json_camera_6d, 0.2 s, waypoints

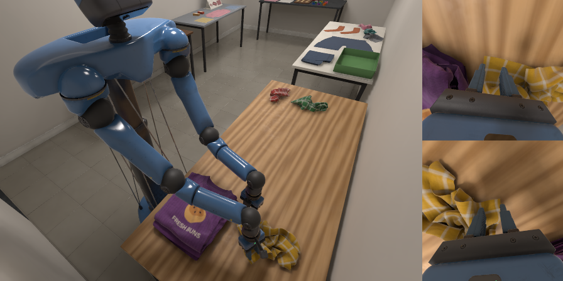R 172 464 887, 14 83 53, -85 38 -36, 33. L 182 333 1028, -1 76 65, 71 46 -53, 34. Base. Camera 1798, -4 -73 -68
{"right": {"position": [0.172, 0.464, 0.887], "rotation": [0.503, 0.403, -0.764, -0.852, 0.379, -0.361], "gripper": 0.033}, "left": {"position": [0.182, 0.333, 1.028], "rotation": [0.700, -0.455, 0.550, 0.714, 0.458, -0.529], "gripper": 0.034}, "base": [0.000, 0.000, 0.000]}

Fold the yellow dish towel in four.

{"right": {"position": [0.172, 0.477, 0.900], "rotation": [0.507, 0.404, -0.762, -0.850, 0.383, -0.362], "gripper": 0.033}, "left": {"position": [0.182, 0.347, 1.041], "rotation": [0.699, -0.455, 0.551, 0.715, 0.456, -0.530], "gripper": 0.034}, "base": [0.000, 0.000, 0.001]}
